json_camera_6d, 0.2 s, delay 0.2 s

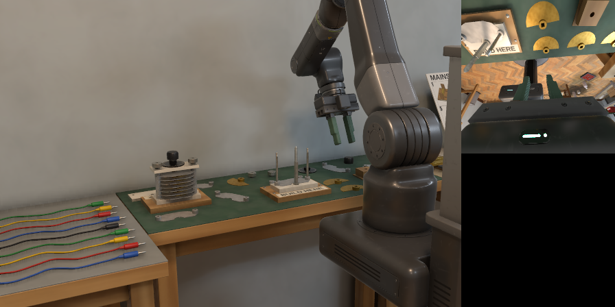R 308 -38 1537, 19 97 -16, 92 -12 38, 34. Base. Camera 494, -3 -97 -25
{"arm": {"position": [0.308, -0.038, 1.537], "rotation": [-0.351, 0.223, 0.910, 0.917, -0.118, 0.382], "gripper": 0.034}, "base": [0.000, 0.000, 0.000]}

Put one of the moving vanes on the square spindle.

{"arm": {"position": [0.339, 0.031, 1.559], "rotation": [-0.328, 0.308, 0.893, 0.917, -0.123, 0.379], "gripper": 0.034}, "base": [0.000, 0.000, 0.000]}
